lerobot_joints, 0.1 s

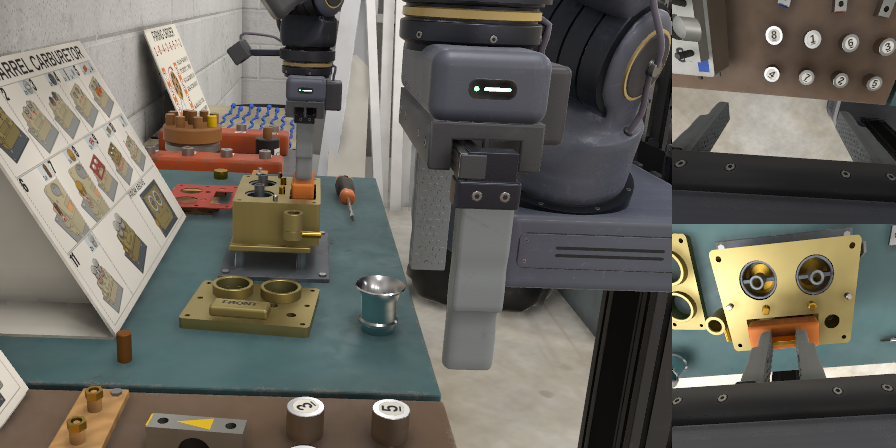R joints -40 39 -8 119 -21 35 52, 338 -21 908, 0 0 -100, -1 -100 0, 23. L joints 39 14 -23 93 -5 57 -59, 260 587 988, 0 0 -100, 0 -100 0, 110. Torso joints 543. Base. Camera 331 936 1128, -4 -95 -30, -100 3 5
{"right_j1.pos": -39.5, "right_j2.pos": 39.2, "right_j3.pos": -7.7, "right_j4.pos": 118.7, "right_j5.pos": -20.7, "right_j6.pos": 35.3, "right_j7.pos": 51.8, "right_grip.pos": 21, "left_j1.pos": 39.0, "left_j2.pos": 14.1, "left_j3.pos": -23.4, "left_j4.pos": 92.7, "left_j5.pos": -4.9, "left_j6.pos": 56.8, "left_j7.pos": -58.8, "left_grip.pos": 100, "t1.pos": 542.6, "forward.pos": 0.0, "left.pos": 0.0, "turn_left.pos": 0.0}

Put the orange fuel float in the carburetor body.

{"right_j1.pos": -39.4, "right_j2.pos": 40.1, "right_j3.pos": -7.9, "right_j4.pos": 118.7, "right_j5.pos": -20.9, "right_j6.pos": 34.3, "right_j7.pos": 51.9, "right_grip.pos": 16, "left_j1.pos": 39.0, "left_j2.pos": 14.2, "left_j3.pos": -23.4, "left_j4.pos": 92.7, "left_j5.pos": -4.9, "left_j6.pos": 56.8, "left_j7.pos": -58.8, "left_grip.pos": 100, "t1.pos": 542.6, "forward.pos": 0.0, "left.pos": 0.2, "turn_left.pos": 0.0}
